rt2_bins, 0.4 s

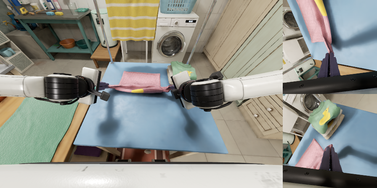R 465 -161 865, 70 -3 -72, -66 -40 -63, 3. L 483 188 866, 70 -3 -72, -69 21 -69, 3. Base. Head 0 52. Camera 145 0 1228, 61 0 -79, 0 -100 0

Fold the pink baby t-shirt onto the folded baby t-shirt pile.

0 109 128 110 128 127 128 255 109 129 110 126 126 130 255 128 128 128 128 128
